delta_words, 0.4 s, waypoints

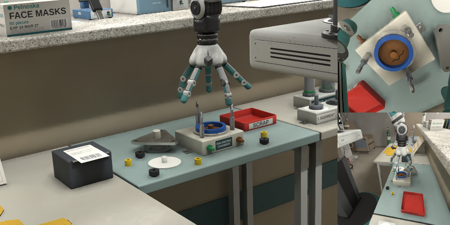R 95 379 1555, 0 100 0, -54 0 84, 158, tips 0 -86 147, 113 -36 129, 51 71 147, -51 71 147, -113 -36 129. Base. Camera 532, -2 26 96, 100 6 0

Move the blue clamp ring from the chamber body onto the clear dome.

R down 29 close 29t500514499i500500500m490486500r510486500l499500500 B500500500
